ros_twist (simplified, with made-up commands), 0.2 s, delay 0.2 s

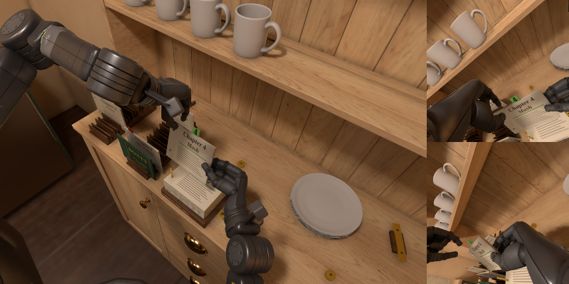R 475 -21 200, -14 99 3, 97 14 -19, 0, tips 16 38 124, 21 54 125, 4 52 125, -12 49 122, -28 50 110. L 465 77 283, 9 3 -100, -97 -24 -9, 6, tips 14 -32 124, 15 -61 125, 7 -45 65, -10 -40 59, -22 -40 52. Base. Camera 219 -300 726, 45 47 -76, 75 -66 3

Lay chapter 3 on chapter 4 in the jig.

right_twist: {linear: {x: 0.005, y: -0.015, z: -0.032}, angular: {x: -0.12, y: 1.07, z: 0.04}}
right_gripper: {position: 0.000}
right_thumb: {thumb_x: 0.000, thumb_y: 0.000, thumb_z: 0.000}
right_index: {index_x: 0.000, index_y: 0.000, index_z: 0.000}
right_middle: {middle_x: 0.000, middle_y: 0.000, middle_z: 0.000}
right_ring: {ring_x: 0.000, ring_y: 0.000, ring_z: 0.000}
right_little: {little_x: 0.000, little_y: 0.000, little_z: 0.000}
left_twist: {linear: {x: 0.110, y: 0.157, z: -0.092}, angular: {x: -0.01, y: 0.00, z: -0.11}}
left_gripper: {position: 0.005}
left_thumb: {thumb_x: 0.000, thumb_y: 0.000, thumb_z: 0.000}
left_index: {index_x: -0.001, index_y: 0.000, index_z: -0.005}
left_middle: {middle_x: -0.005, middle_y: 0.000, middle_z: 0.008}
left_ring: {ring_x: 0.000, ring_y: 0.001, ring_z: 0.005}
left_little: {little_x: 0.001, little_y: 0.003, little_z: 0.006}
cmd_vel: {linear: {x: 0.000, y: 0.000}, angular: {z: 0.00}}
